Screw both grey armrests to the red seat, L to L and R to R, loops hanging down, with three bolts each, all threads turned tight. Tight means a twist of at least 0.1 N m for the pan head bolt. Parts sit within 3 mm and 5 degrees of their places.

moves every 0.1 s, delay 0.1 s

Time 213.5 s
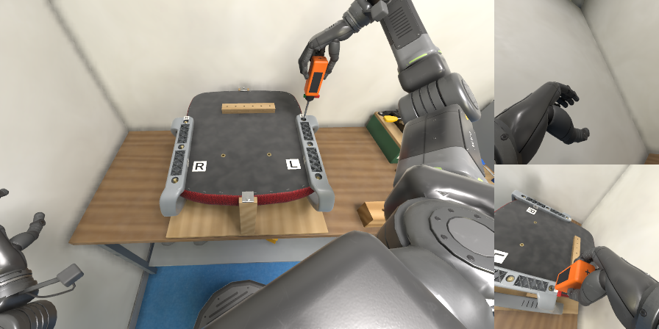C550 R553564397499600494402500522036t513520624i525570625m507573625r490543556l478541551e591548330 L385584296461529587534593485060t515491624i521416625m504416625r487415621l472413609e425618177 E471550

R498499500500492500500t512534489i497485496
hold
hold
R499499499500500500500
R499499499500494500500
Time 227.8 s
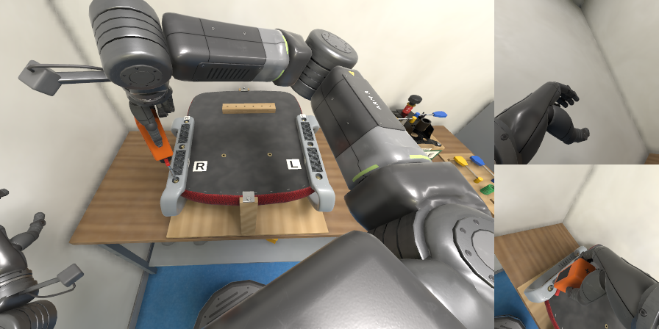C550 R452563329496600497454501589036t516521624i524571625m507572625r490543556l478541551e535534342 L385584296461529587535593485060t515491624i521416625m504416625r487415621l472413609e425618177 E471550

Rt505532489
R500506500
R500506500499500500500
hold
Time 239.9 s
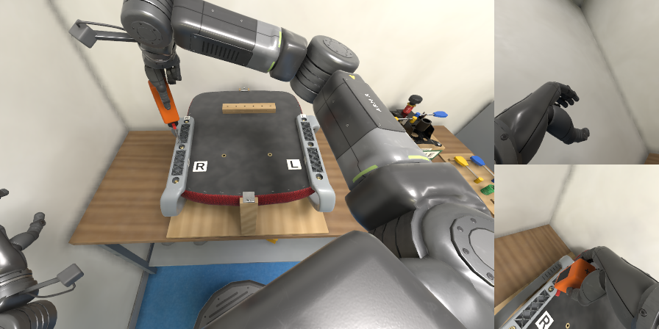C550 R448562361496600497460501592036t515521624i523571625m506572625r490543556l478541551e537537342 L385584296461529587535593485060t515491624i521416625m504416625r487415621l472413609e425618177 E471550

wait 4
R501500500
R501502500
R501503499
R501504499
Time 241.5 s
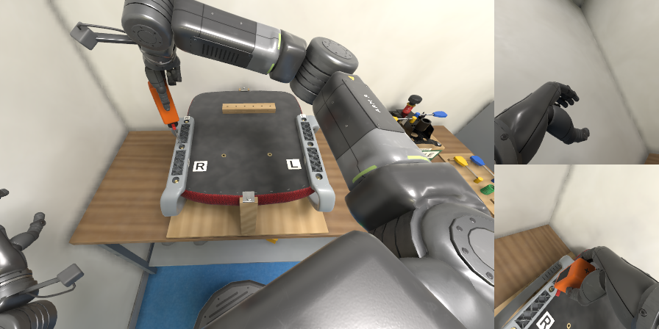C550 R448563361495600497461501592036t516520624i524571625m507572625r490543556l478541551e537537343 L385584296461529587535593485060t515491624i521416625m504416625r487415621l472413609e425618177 E471550

hold
R501506500499501500500
hold
hold
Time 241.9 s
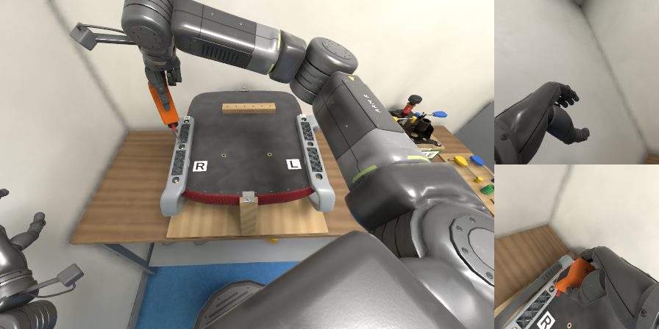C550 R448563361495600497462501592036t516520624i524571625m507572625r490543556l478541551e536537343 L385584296461529587535593485060t515491624i521416625m504416625r487415621l472413609e425618177 E471550

R501507501
hold
R501506500499501499500
hold
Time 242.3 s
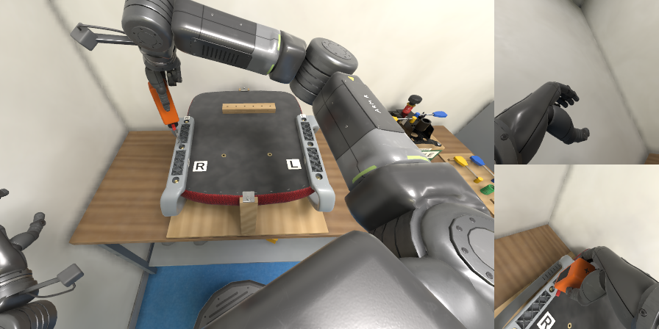C550 R448563361495600497462501593036t516520624i524571625m507572625r490543556l478541551e537537343 L385584296461529587535593485060t515491624i521416625m504416625r487415621l472413609e425618177 E471550

R501507500
hold
hold
R501506501500501499500
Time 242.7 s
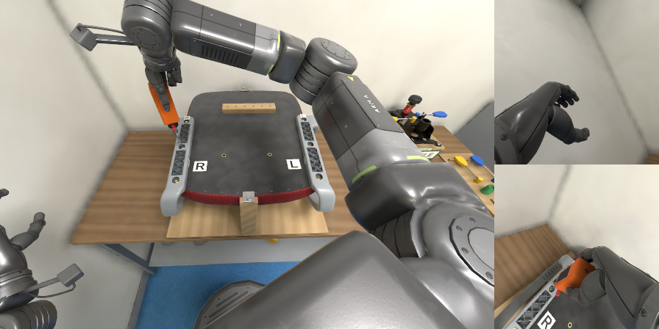C550 R448563361495600497463501593036t516520624i524571625m507572625r490543556l478541551e536537343 L385584296461529587535593485060t515491624i521416625m504416625r487415621l472413609e425618177 E471550

hold
R501507500
R501507500499501500500
hold
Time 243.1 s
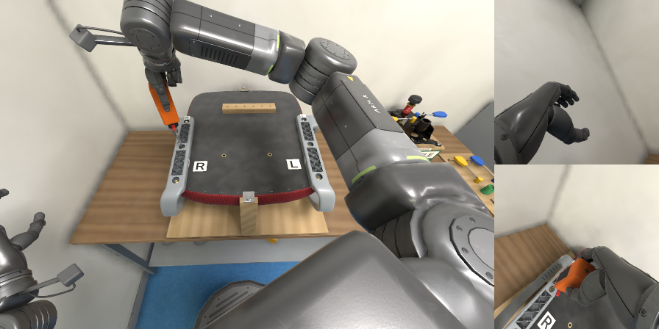C550 R448564361495600498463500593036t516520624i524571625m507572625r490543556l478541551e536537343 L385584296461529587535593485060t515491624i521416625m504416625r487415621l472413609e425618177 E471550

hold
hold
hold
R501506501499501499500
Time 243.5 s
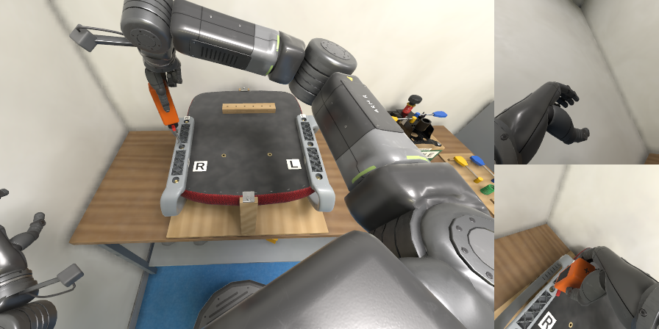C550 R448564361494600497464500593036t516520624i524571625m507572625r490543556l478541551e536538343 L385584296461529587535593485060t515491624i521416625m504416625r487415621l472413609e425618177 E471550

R501507501
hold
Rt509532490
R501499501500500500500
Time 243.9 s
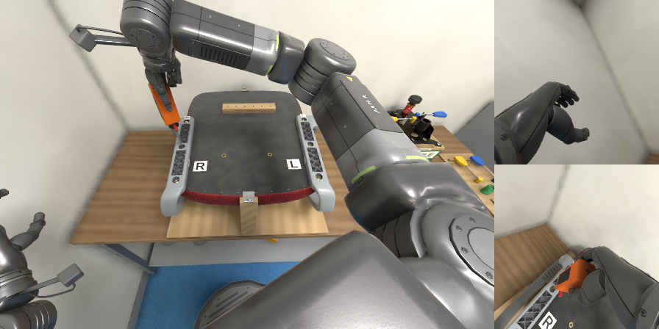C550 R448564361495600497464501593036t510521624i524570625m508574625r490543556l478541551e536538343 L385584296461529587535593485060t515491624i521416625m504416625r487415621l472413609e425618177 E471550

Rt512532490i498487497m497481494
hold
Rt514533489
hold
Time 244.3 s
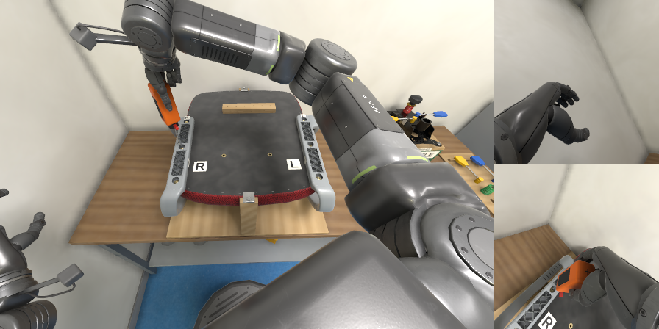C550 R448564360494600496462501593036t509521624i525569625m507574625r490544556l478542551e536538342 L385584296461529587535593485060t515491624i521416625m504416625r487415621l472413609e425618177 E471550

Rt516533489
R501499500501499499500
R501499501500492499500
R501499501500485500500
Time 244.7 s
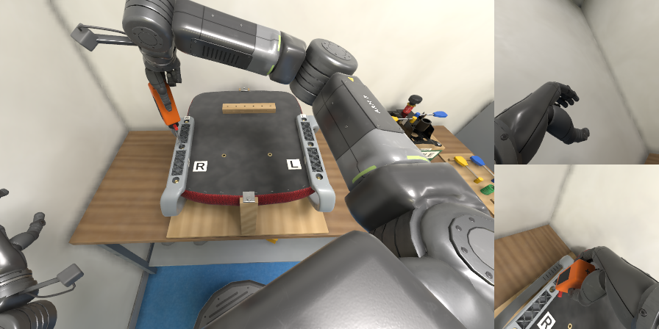C550 R448564361495600497459501591036t512521624i524570625m506573625r490543556l478542551e537538342 L385584296461529587535593485060t515491624i521416625m504416625r487415621l472413609e425618177 E471550

R500499500500482500500
R500499500500484500500t511534488i498485496m499484494
R500499499500491500500t508533489
hold
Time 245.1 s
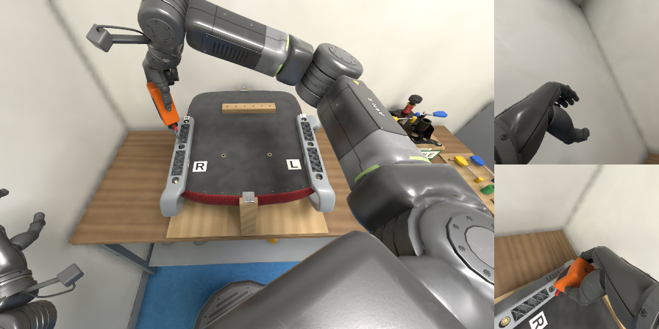C550 R448564361496600495439501579036t520521624i524572626m505571625r490543556l478541551e540540343 L385584296461529587535593485060t515491624i521416625m504416625r487415621l472413609e425618177 E471550

Rt504533489m500486495
hold
R501498500500500500500
R501497500500497500500t503533489
R501496500500495501500
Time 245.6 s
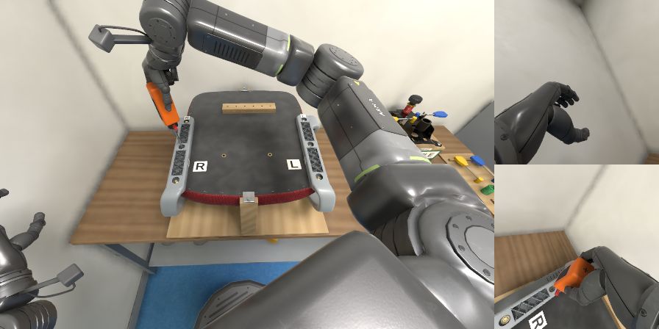C550 R448564361496600496438501578036t520521624i523572626m505571625r490543556l478541551e541540343 L385584296461529587535593485060t515491624i521416625m504416625r487415621l472413609e425618177 E471550

R501492500500496501500
R501485499500498500500t501533489
R500475499
R501474504500502500500
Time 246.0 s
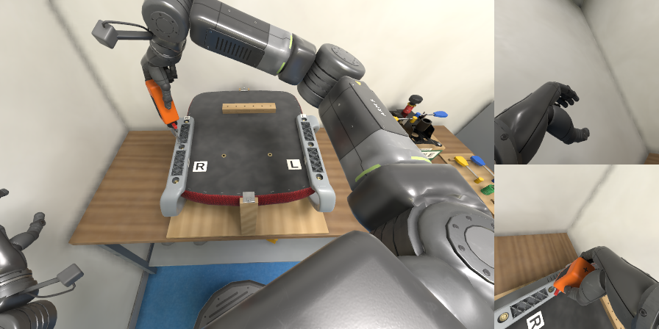C550 R448561361496600495433501574036t520521624i523572626m505571625r490543556l478541551e541539343 L385584296461529587535593485060t515491624i521416625m504416625r487415621l472413609e425618177 E471550

R500478518500507500500t499532489m501486495
R499485532500512500500e488488497
R499491542500516501500e486490497
R499496545500518501500e484491496
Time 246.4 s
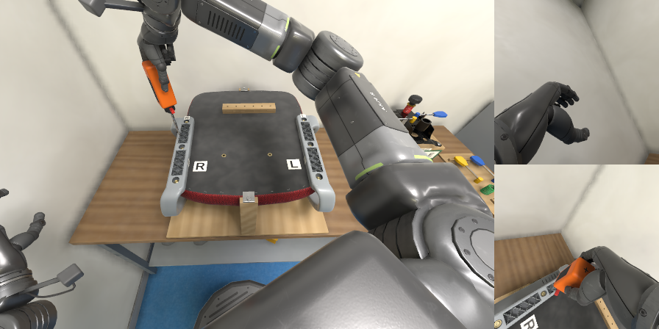C550 R448553368496600495440501580036t519521624i523572626m506571625r490543556l478541551e537534342 L385584296461529587535593485060t515491624i521416625m504416625r487415621l472413609e425618177 E471550

R499498546501518501500e481491495
R499500541501517500500
R500506533501514500500t499532490
R500510522501509501500
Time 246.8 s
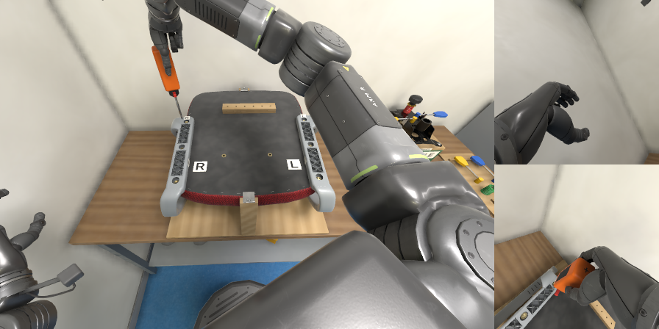C550 R447553387494600496463501593036t518521624i523572626m506571625r490543556l478541551e529531340 L385584296461529587535593485060t515491624i521416625m504416625r487415621l472413609e426618177 E471550

R501511511501505501500
R501508503
R501503499500500500500
hold
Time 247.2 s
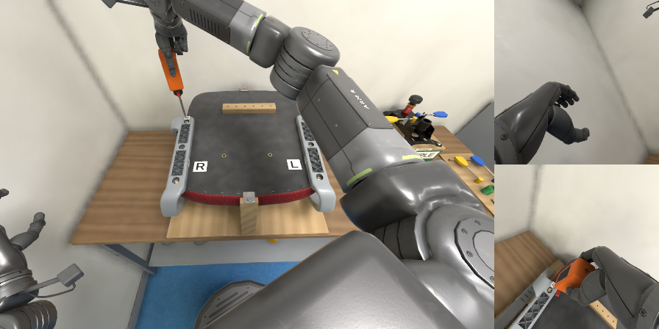C550 R447558393493600498471500596036t515521624i524571626m506572625r490543556l478541551e526533339 L385584296461529587535593485060t515491624i521416625m504416625r487415621l472413609e426618177 E471550

R501497498
hold
hold
hold
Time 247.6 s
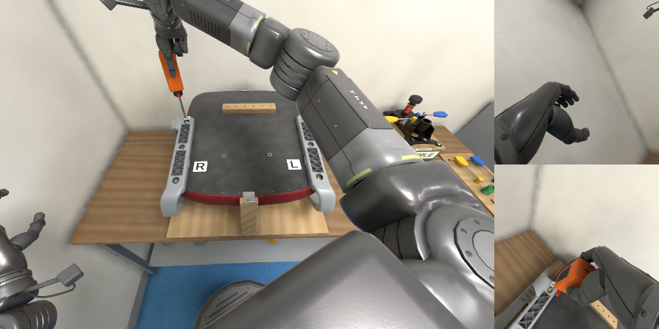C550 R446558393493600497471501596036t515521624i524571626m506572625r490543556l478541551e526533339 L385584296461529587535593485060t515491624i521416625m504416625r487415621l472413609e426618177 E471550

hold
R501501499
R500503500
R501505500
R501504499
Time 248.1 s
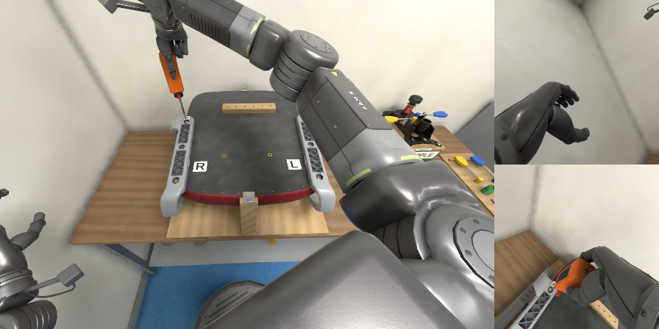C550 R446559393493600497471501596036t515521624i524571626m506572625r490543556l478541551e526534339 L385584296461529587535593485060t515491624i521416625m504416625r487415621l472413609e426618177 E471550

R501502499
R501499499
hold
hold
hold
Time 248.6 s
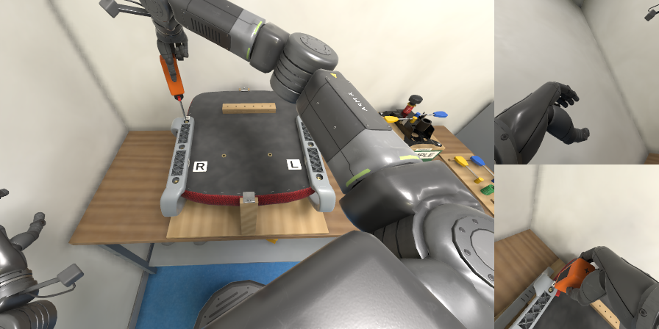C550 R446561393493600497471501596036t515521624i524571626m506572625r490543556l478541551e526535340 L385584296461529587535593485060t515491624i521416625m504416625r487415621l472413609e426618177 E471550

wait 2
R501499499
hold
R501500499
R502500499
R502500499
